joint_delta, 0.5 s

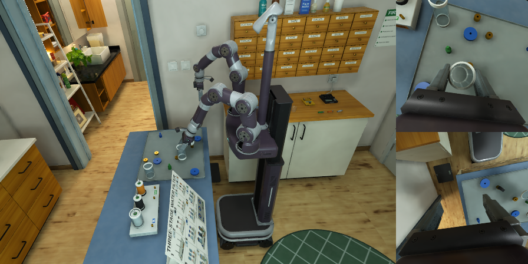R joints 37 -1 15 116 0 50 -37, 299 -370 301, 0 0 -100, 0 100 0, 94. L joints -35 8 62 84 -91 19 -55, 454 3 132, 53 2 -85, 5 -100 1, 56. Torso joints 805. Base. Camera 308 1186 1111, 2 -81 -59, -100 2 -6

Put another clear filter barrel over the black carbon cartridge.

R500500500500499500501500 L658559335567603491362494 B500500500
